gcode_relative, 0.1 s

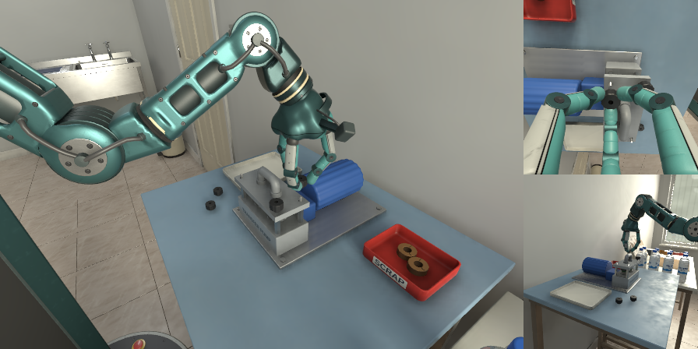R 500 302 167, 0 0 -100, -92 -39 0, 20, tips 0 -18 152, 15 9 152, -17 10 152. Base. Camera 590 -107 435, -32 79 -52, 94 34 -6

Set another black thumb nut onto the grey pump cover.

G91 G1 X0.8 Y-0.8 Z-5.0 A0.0 B0.0 C0.0 S5.2
